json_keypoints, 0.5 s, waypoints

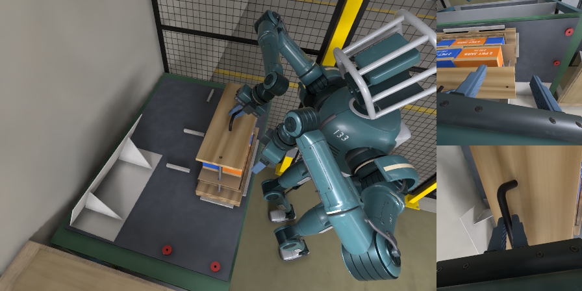R 419 -144 326, 54 -26 -80, -73 34 -60, 11. L 384 101 376, 23 -20 -95, 68 74 0, 78. Base. Camera 591 491 985, -11 -60 -79, -99 16 1
{"right": {"points": [354.4, -112.1, 422.5, 430.1, -149.0, 335.6, 407.2, -138.4, 316.8]}, "left": {"points": [356.6, 125.7, 489.8, 417.1, 137.0, 375.8, 350.8, 65.1, 375.4]}, "base": [0.0, 0.0, 0.000]}

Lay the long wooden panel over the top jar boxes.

{"right": {"points": [353.6, -112.7, 412.2, 424.9, -147.9, 321.8, 410.4, -141.1, 309.9]}, "left": {"points": [356.2, 125.9, 490.0, 416.7, 137.3, 376.0, 350.5, 65.4, 375.6]}, "base": [0.1, -0.1, 0.000]}
